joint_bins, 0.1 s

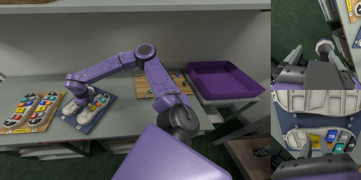R joints 109 41 64 101 76 89 8, 505 -167 898, 1 0 -100, 35 -94 0, 30. L joints 152 52 44 92 -16 -120 69, 480 333 1132, 0 0 -100, 0 -100 0, 94. Torso joints 703. Base. Head -54 48. Camera 90 -62 1418, 39 -54 -74, -81 -59 0

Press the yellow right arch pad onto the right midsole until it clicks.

131 129 128 131 128 130 128 1 129 129 128 129 128 128 129 255 128 128 128 128 128 128
